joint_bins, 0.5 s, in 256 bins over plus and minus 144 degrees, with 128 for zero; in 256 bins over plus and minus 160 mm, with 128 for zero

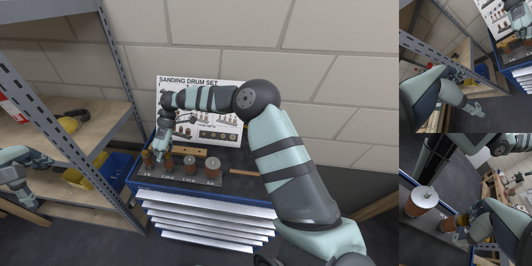R joints 124 9 31 71 -10 -78 -109, 499 -58 103, 0 1 -100, -71 70 1, 19, tips 14 17 90, 14 61 91, 5 36 63, -9 34 55. L joints 169 45 60 126 73 -23 -12, 399 199 272, 1 -1 -100, -100 0 -1, 81, tips 13 10 103, 18 -89 104, 3 -89 105, -11 -90 102. Torso joints 770. Base. Camera 131 -32 548, 67 -29 -68, -39 -92 0

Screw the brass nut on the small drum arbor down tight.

124 120 125 116 119 112 116 61 128 128 128 128 128 128 128 128 128 128 128 128 128 128 128 128 128 128 128 255 128 128 128 128 128 128 128 128 128 128 128 128 128 128 128 128
